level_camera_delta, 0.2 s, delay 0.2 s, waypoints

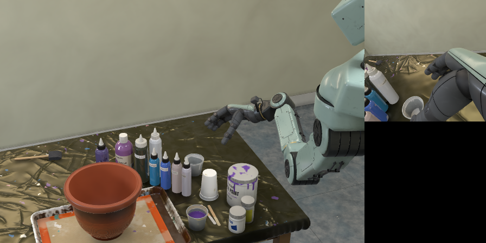R 128 1169 1880, -70 64 -30, -39 0 92, 111, tips 19 -9 149, 28 120 150, 5 121 150, -16 121 146. Camera 1344, 0 51 86, 100 0 0

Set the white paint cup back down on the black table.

done
